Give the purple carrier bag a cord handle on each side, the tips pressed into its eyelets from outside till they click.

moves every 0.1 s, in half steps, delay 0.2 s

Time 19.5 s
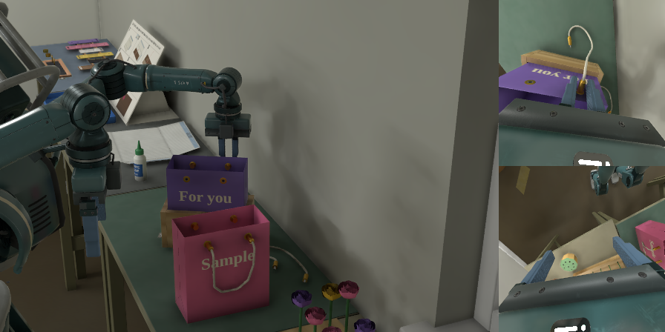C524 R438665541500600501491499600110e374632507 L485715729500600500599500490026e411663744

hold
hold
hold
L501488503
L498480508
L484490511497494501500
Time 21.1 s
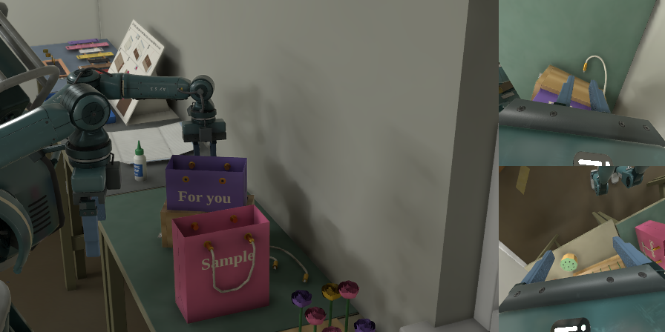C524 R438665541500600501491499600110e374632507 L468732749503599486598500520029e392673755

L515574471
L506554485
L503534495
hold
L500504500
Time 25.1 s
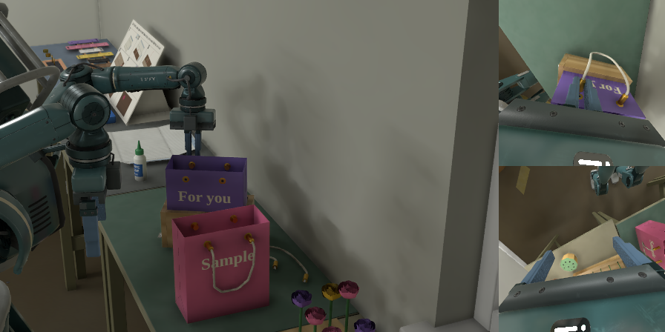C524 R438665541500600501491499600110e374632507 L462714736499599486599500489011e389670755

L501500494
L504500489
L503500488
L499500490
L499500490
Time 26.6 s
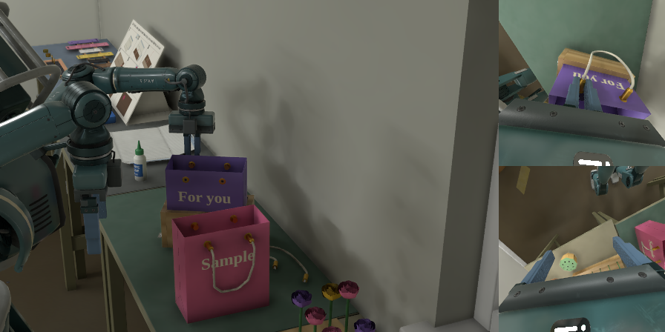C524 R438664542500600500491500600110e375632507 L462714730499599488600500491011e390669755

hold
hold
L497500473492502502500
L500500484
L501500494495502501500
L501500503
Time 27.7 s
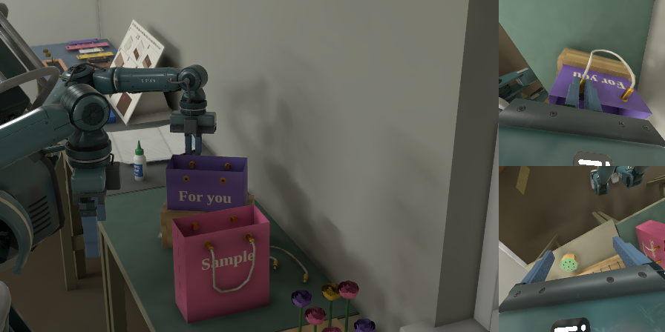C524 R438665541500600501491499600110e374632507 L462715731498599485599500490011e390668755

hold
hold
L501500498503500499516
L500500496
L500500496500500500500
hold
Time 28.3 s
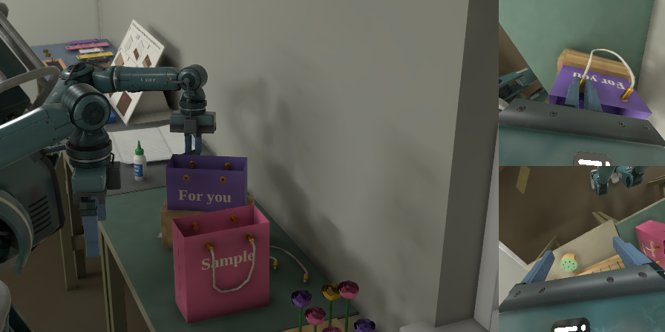C524 R438665541500600501491499600110e374632507 L462715731499599487599500490017e390668755

hold
hold
hold
hold
hold
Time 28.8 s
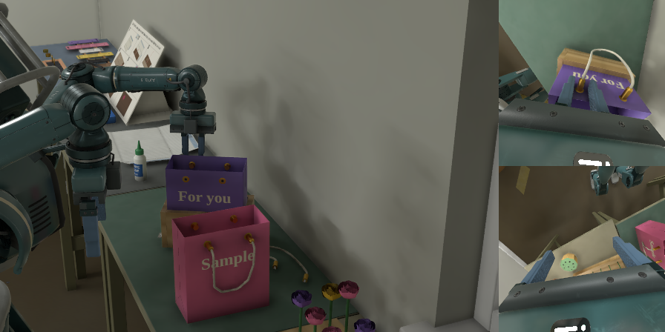C524 R438665541500600501491499600110e374632507 L462715731499599486599500490027e390668755

hold
hold
L500488504
L503474507
L523460504503500499500
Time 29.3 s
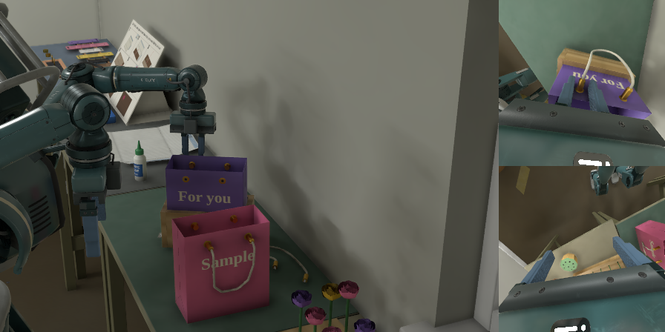C524 R438665541500600501491499600110e374632507 L462715731498599486599500490027e390668755

L547454500507500500500
L571456494513500498500
L583466489515500498500
L578486490514500499500
L561506495510500499500
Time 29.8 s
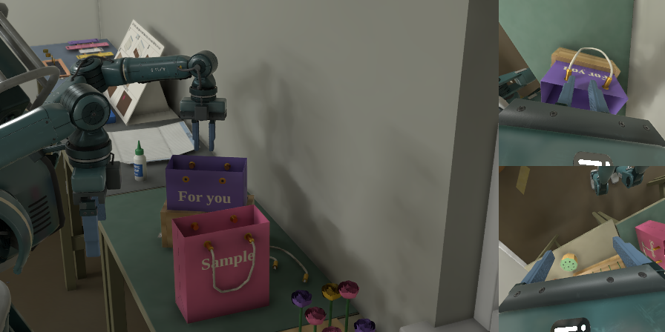C524 R438665541500600501491499600110e374632507 L476703731499600494599500490027e404661748

L535520500508500498500
L511524502
L499516502
L499506502
hold
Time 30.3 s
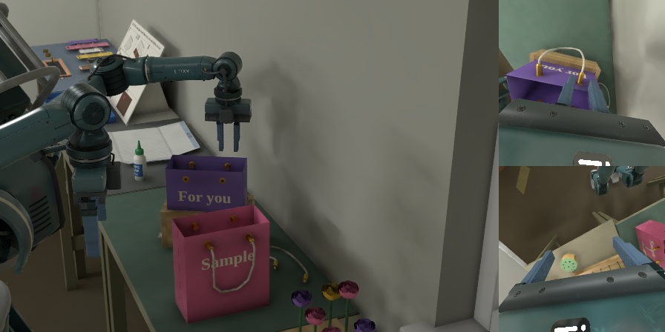C524 R438665541500600501491499600110e374632507 L484706730500600500599500490027e411661743

hold
L501508498500500500497
L500520496500500500495
L500528496
L500532496
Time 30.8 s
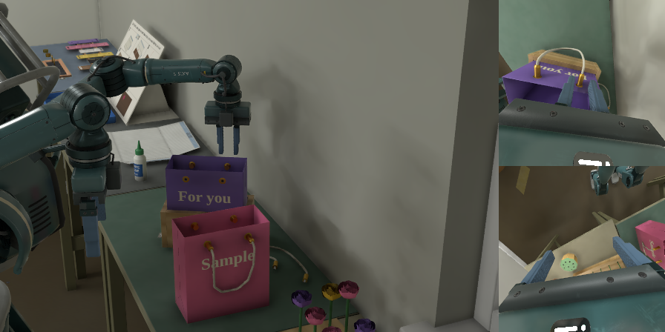C524 R438665541500600501491499600110e374632507 L485709730500600500599500490022e411661743

L499530495
L499522495
L499512497
hold
hold
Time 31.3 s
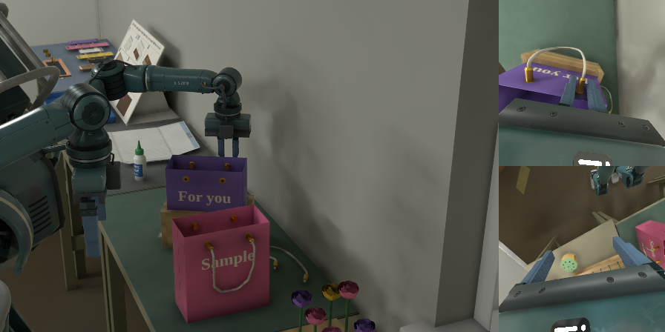C524 R438665541500600501491499600110e374632507 L484715729500600500599500490022e411664744

L500500500500500500479
hold
hold
hold
hold
hold
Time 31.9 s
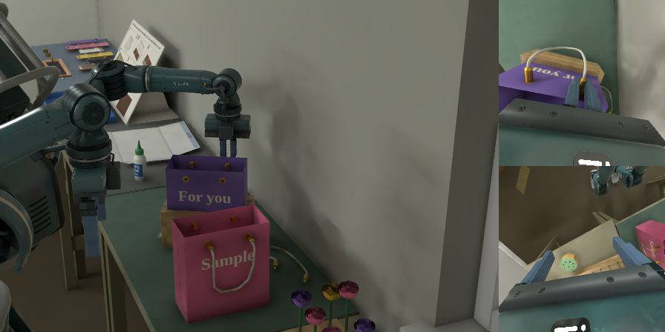C524 R438665541500600501491499600110e374632507 L484715729500600500599500490010e411664744

L499496495
L498494487
L497496482
L496496479497502501500
L497498477
L496498475495502501500
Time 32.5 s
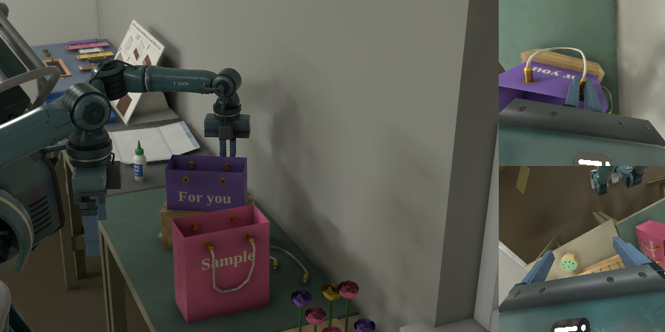C524 R438664541500600500491500600110e374632507 L484715728500600501600500491010e411663744

hold
L496498475
hold
hold
L499498483
L498498492497502501500
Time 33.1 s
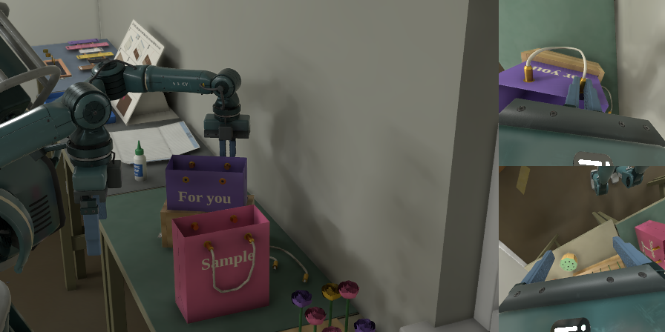C524 R438664542500600500491500600110e374632507 L484715728500600501600500491010e411663744

L500498500497502501500
L500498504
L500500507
L501502510
hold
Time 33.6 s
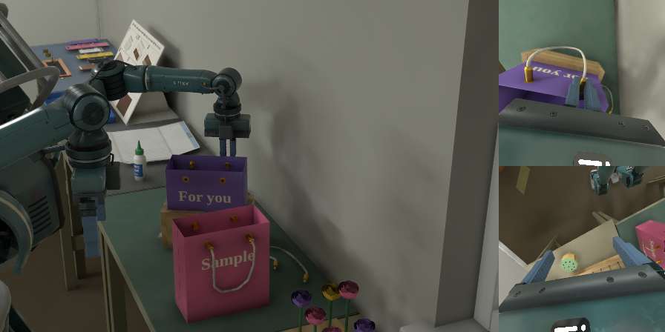C524 R438665541500600501491499600110e374632507 L484715728500600500599500489010e411664744

hold
hold
L501498498500500500516
L500498496
hold
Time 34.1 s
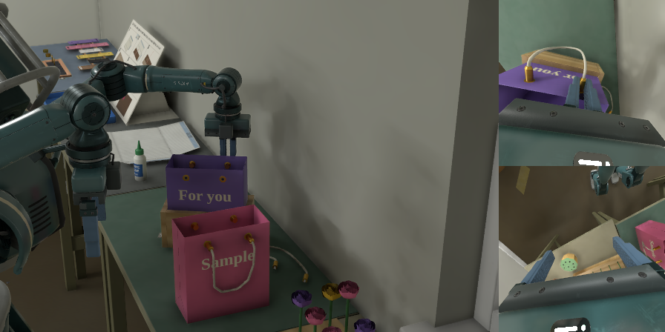C524 R438665541500600501491499600110e374632507 L484715729500600500599500490014e411664744

hold
hold
hold
hold
hold
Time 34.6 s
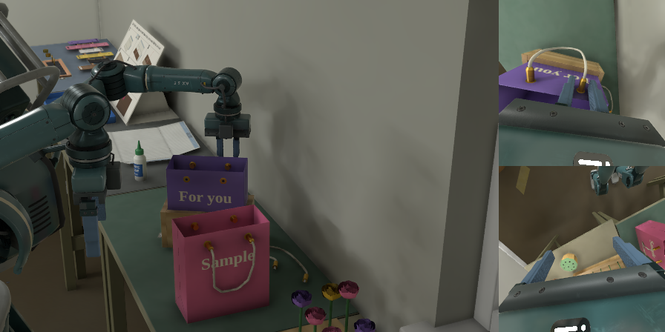C524 R438665541500600501491499600110e374632507 L484715728500600500599500490026e411664744

hold
hold
hold
L501488503
L502472504
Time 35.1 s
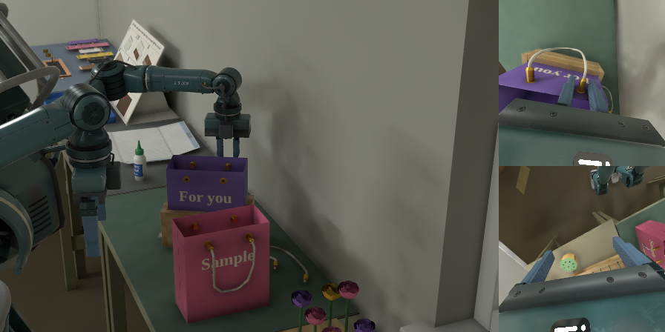C524 R438665541500600501491499600110e374632507 L484715728500600500599500490026e411664744

L518456485500502500500e517474480
L534448462500504500503
L549454436501504498500
L558470418500506500500
L560480410502508501500
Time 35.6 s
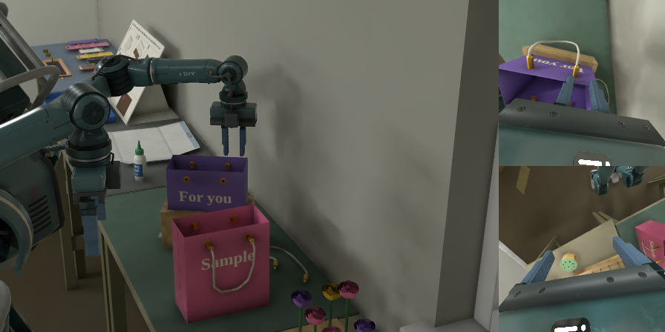C524 R438665541500600501491499600110e374632507 L491704721500600500599500487029e418658737

L558490406500512500504
L550510409500516500500
L539536414500520500500
L528564426501522498500
L520586440499522497500
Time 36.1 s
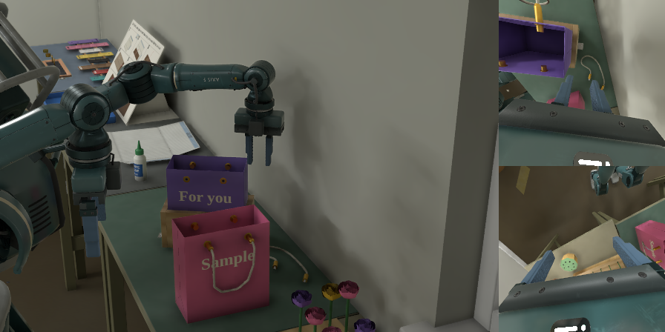C524 R438665541500600501491499600110e374632507 L505705697499600500597501475033e434658717

L515598448498516499500
L513598454500508500500
L515600460500506500500
L514600464
L510600471501502498500
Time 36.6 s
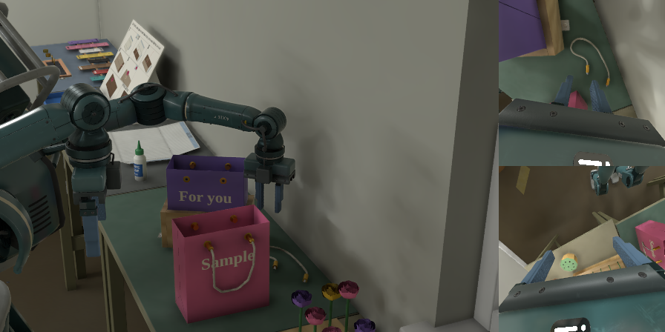C524 R438665541500600501491499600110e374632507 L510730683499600500593501462033e440670710

L507592481501502498500
L503568490
L502542497
L501518498
L500506500500502500500
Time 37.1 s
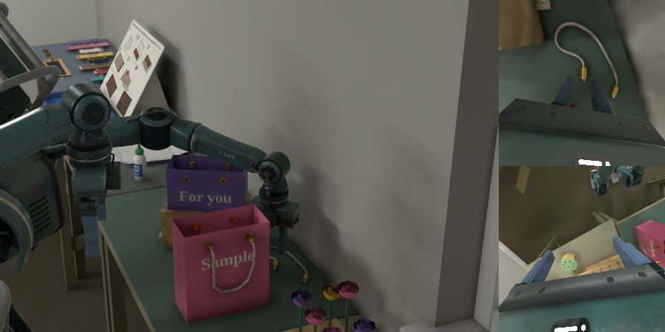C524 R438665541500600501491499600110e374632507 L512751678500600500592500461033e443681704

L500500500
hold
L500500500500500500497
L502508504
L506518506500500500497
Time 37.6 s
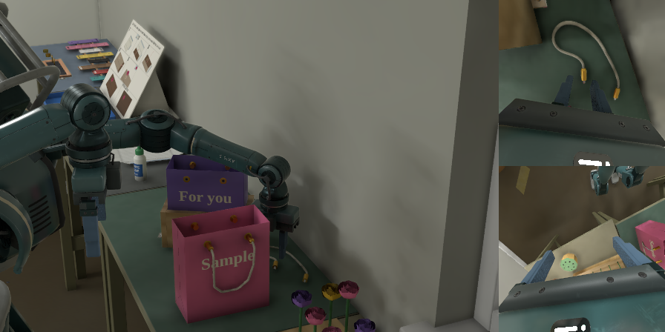C524 R438665541500600501491499600110e374632507 L512752678500600500592500460030e443682704

L506528506
L504530505
L502528504
L502520501
L500512500
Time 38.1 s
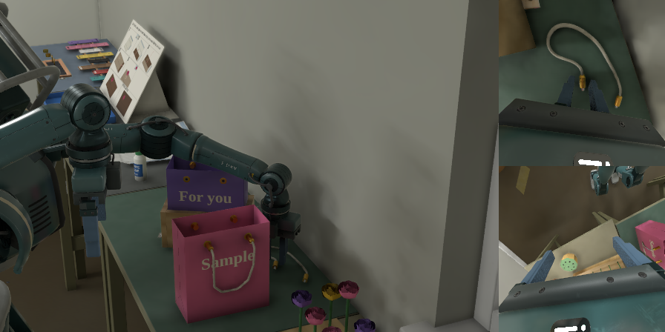C524 R438665541500600501491499600110e374632507 L513758680500600500592500461027e444686702

L500504500
hold
L500500500500500500473
hold
hold
hold
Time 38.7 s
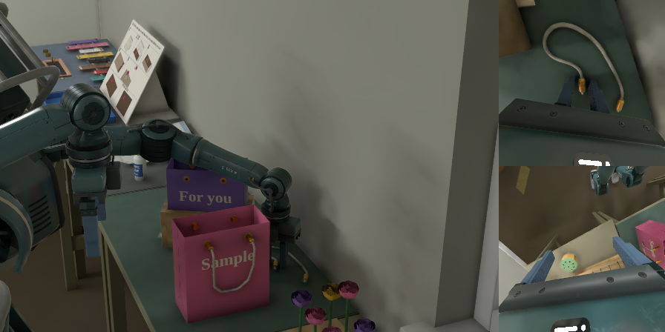C524 R438665541500600501491499600110e374632507 L513760680500600500592500460022e444687702

hold
hold
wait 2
L500486500500504500500
L498470499500510500500
L488448497500520500500
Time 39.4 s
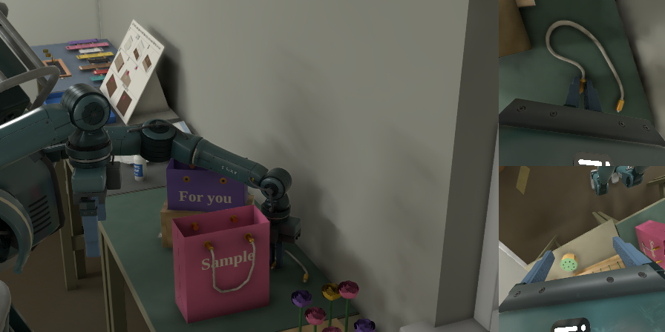C524 R438665541500600501491499600110e374632507 L513760680500600500592500460010e444687702

Re502500501 L473432495500530500500e488448544
L456422495500534500500e479438555
L443422494499536502500
L437422493499538502500
L436424494499538502500
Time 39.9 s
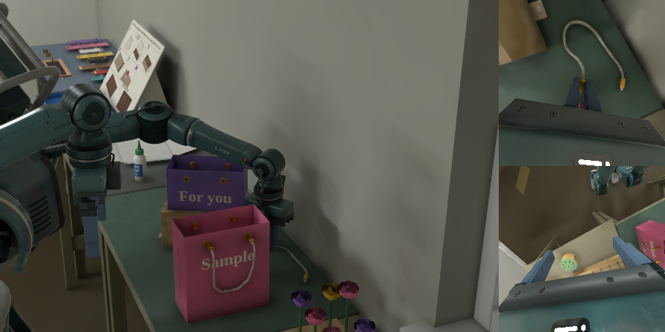C524 R438665541500600501491499600110e374632507 L506743679501600500580500439010e439673714

L435430503499538502500
L433434511501538503500
L432442520501538503500
L430448528499538502500
L427454536499538502500
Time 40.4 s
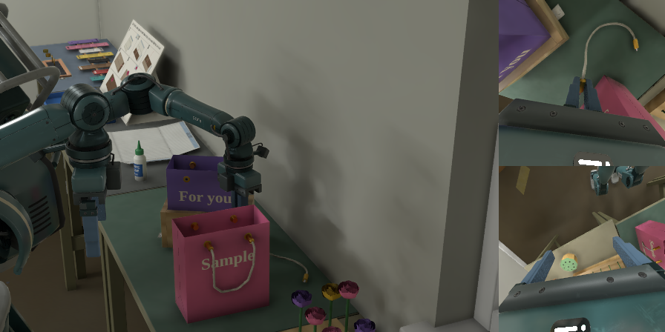C524 R438665541500600501491499600110e374632507 L488724679500600500553500415010e428663728

L425456544500538500500
L425462548502538501500
L426466547501538503500
L426470535501538503500
L426470523499538502500e445498535
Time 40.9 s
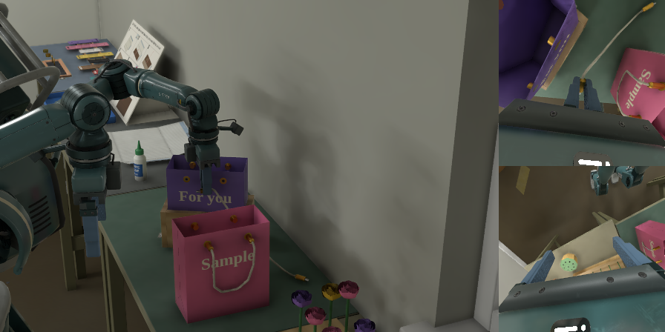C524 R438665541500600501491499600110e374632507 L466711691500600500517500401010e412661743

L426470507499540502500e451496527
L425470493499538502500e461496519
L426470479502538501500
L431470468500538500500
L431472456499538502500
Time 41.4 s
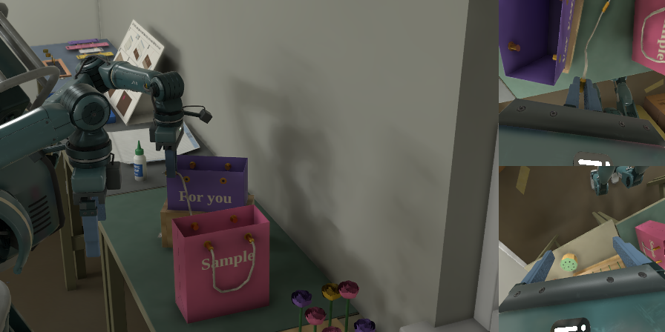C524 R438665541500600501491499600110e374632507 L448704692500600500484500401010e399661749

L429472446499538502500
L433472441500538500500
L440476441499538502500
L450482447499538502500
L461488456499538502500e519470476
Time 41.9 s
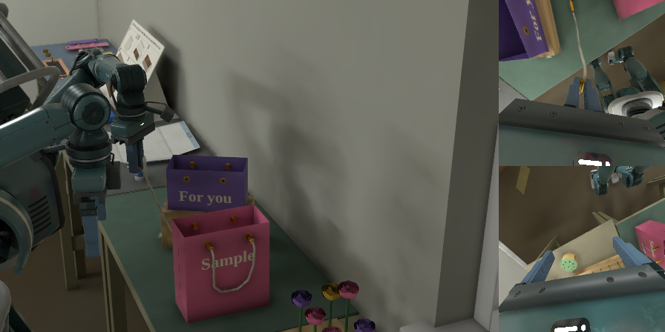C524 R438665541500600501491499600110e374632507 L429697679501600500450501413010e401655747

L475494464499538502500
L489498475500536500500
L503506488500536500500
L515512498500538500500
L530518508500538500500
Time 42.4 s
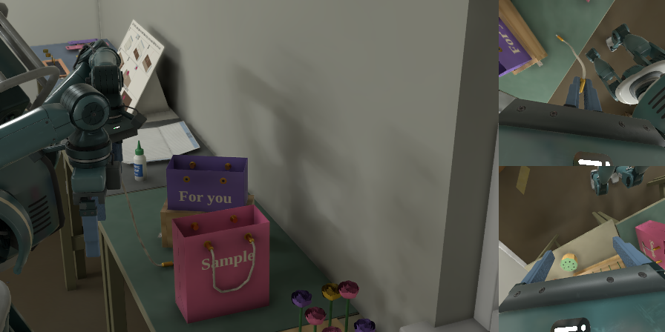C524 R438665541500600501491499600110e374632507 L422695670500600500423500436010e406651742

L543524518500538500500
L554532530500538500500
L565536539500538500500
L574540544500538500500e496536514
L577542546501538498500e496528511
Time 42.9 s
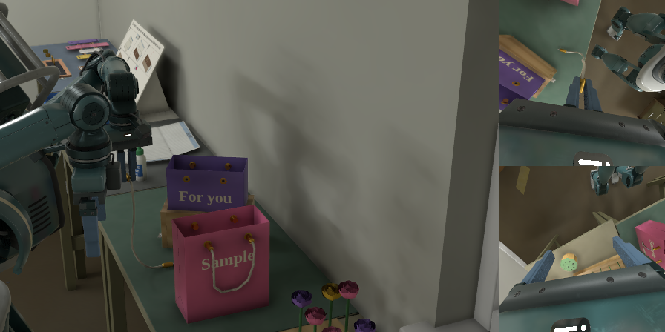C524 R438665541500600501491499600110e374632507 L433701674500600500405499468010e408660745

L579542547501538498500
L578540549501536498500
L565534550501532498500
L549524550501524498500
L530514543501514498500
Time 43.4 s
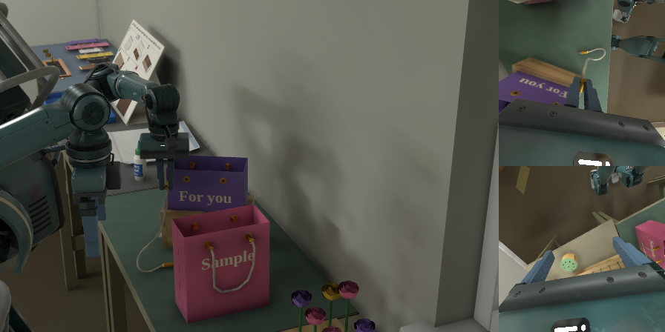C524 R438665541500600501491499600110e374632507 L453712687499600500400499501010e408668747

L516506533
L506500517
hold
hold
hold
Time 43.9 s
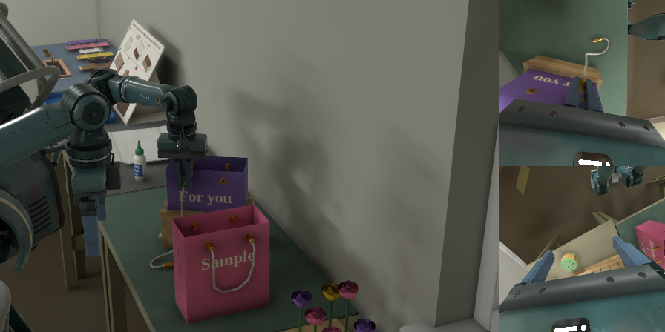C524 R438665541500600501491499600110e374632507 L459715696500600500401500510010e406670748

hold
hold
hold
hold
hold
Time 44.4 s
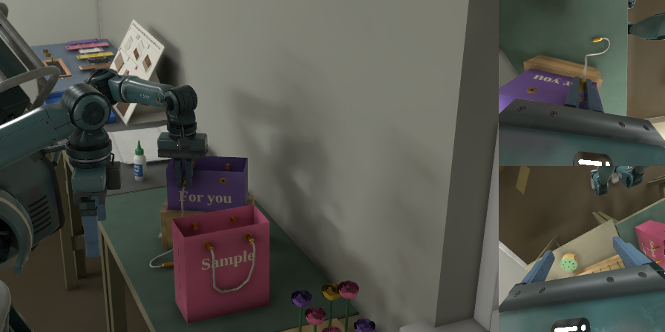C524 R438665541500600501491499600110e374632507 L459715696500600500401500510010e406670748

hold
hold
hold
L499502509
L497504517500502500500
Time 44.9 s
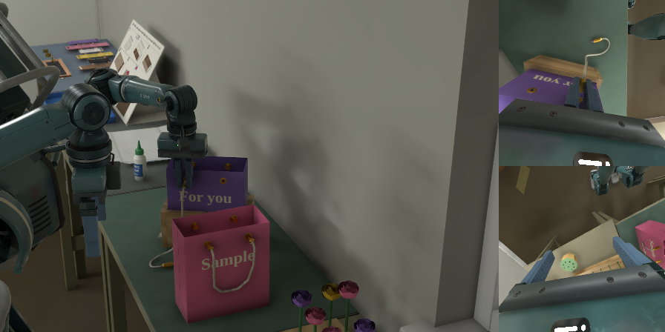C524 R438665541500600501491499600110e374632507 L459715696500600500401500510010e406670748

L499502518
L502500513
L503500511
L502500513
L502498515
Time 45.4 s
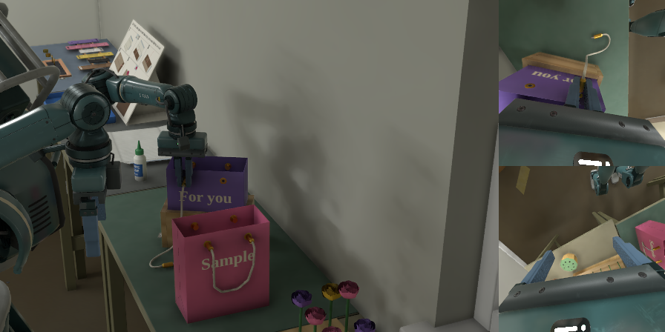C524 R438665541500600501491499600110e374632507 L459715699500600500401500511010e404671750

L502498520
L504500528
L505500535504498500500
L506502541507498500500
L505502538
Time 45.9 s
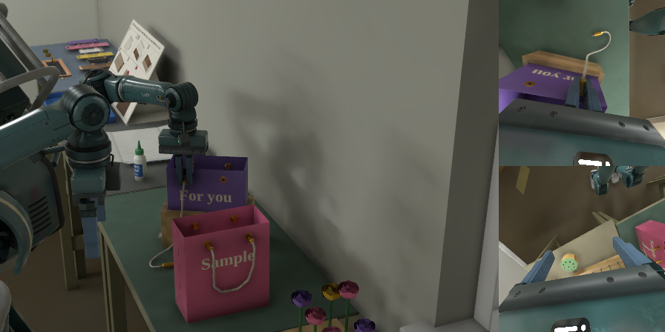C524 R438665540500600501491499600110e374632507 L459715702500600499401500512010e402671751

L504502540
hold
L505502538
L505502538
hold
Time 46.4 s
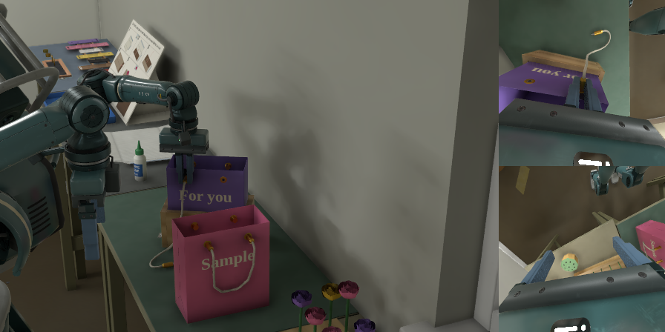C524 R438665540500600501491499600110e374632507 L459715702500600497401500513010e401672751

L504502528
L502502515
L501502505505498499500
L499502497
L497502493
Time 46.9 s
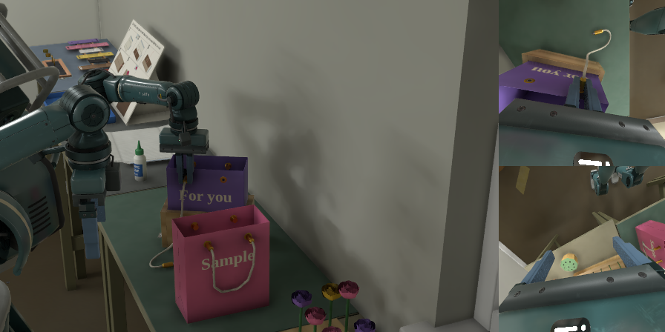C524 R438665541500600501491499600110e375632507 L459715702500600499401500512010e402671751

L498504492
L500502493
hold
hold
L502500501499500502516
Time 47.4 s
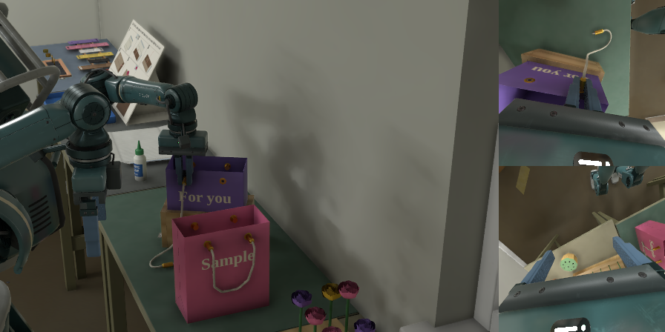C524 R438665541500600501491499600110e374632507 L459715701500600501401500511010e403671750

L501500503
hold
hold
hold
hold
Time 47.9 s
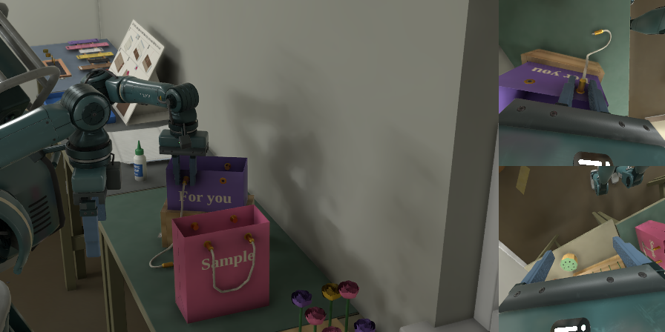C524 R438665541500600501491499600110e374632507 L459715701499600500401499511026e403671750

hold
hold
hold
hold
hold
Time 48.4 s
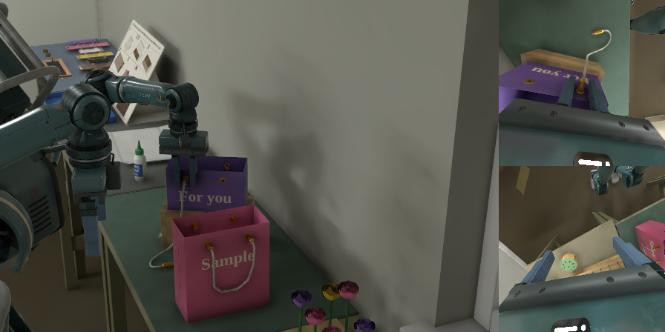C524 R438665541500600501491499600110e374632507 L459715701499600500401499511026e403671750

hold
L499488497
L496476491501502498500e502484497
L483470481501510498500
L467474469503520499503
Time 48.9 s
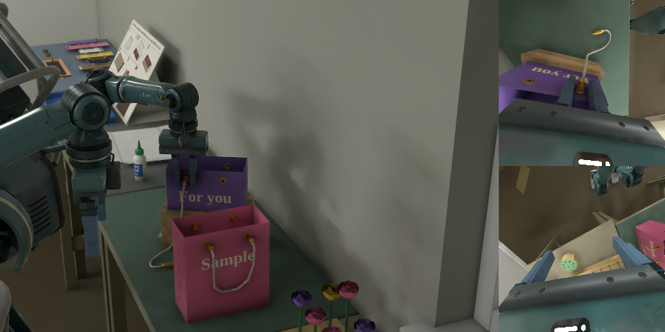C524 R438665541500600501491499600110e374632507 L459713701500600500401500511026e403670750

L455498462503528499500
L453524458503532499500
L456538457504534500500
L460544453505534499500
L464546451504534498500
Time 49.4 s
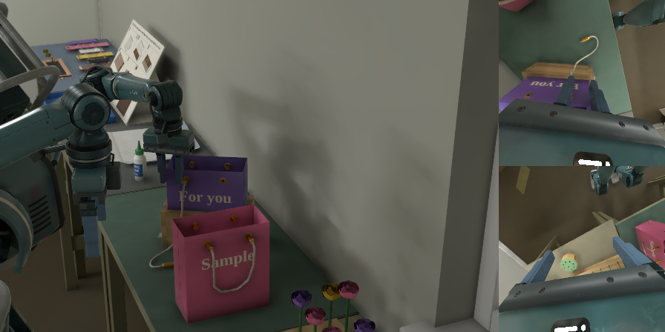C524 R438665541500600501491499600110e374632507 L449713692501600503406500534029e404669749

L467548450504536498500
L470550449504536498503e535508481
L473552451504534498500e538506476
L481552461504534498500
L494554471504534498500
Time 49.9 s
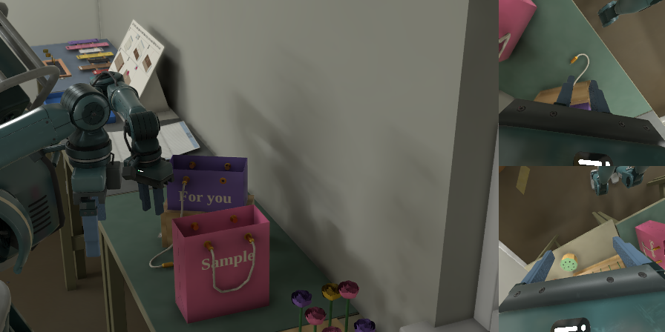C524 R438664541500600501491499600110e374631507 L440726678505600507422500562032e413672745

L519556495502532497500
L541558517502528497500
L545562527502524497500
L539564525502520497500
L521552515499514497500
